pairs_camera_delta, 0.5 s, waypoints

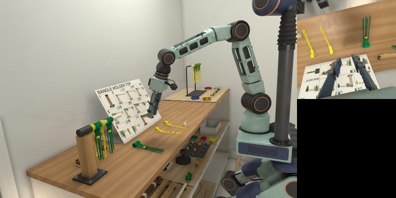R 20 65 1053, -22 91 35, -44 23 -87, 42. Base. Camera 423, -8 -97 -21

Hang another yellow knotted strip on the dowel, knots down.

position x=+39 y=+43 z=+81 rotation rx=-8.8 ry=+3.5 rz=-16.8 | base forward=+0 left=+0 turn_left=+0.0
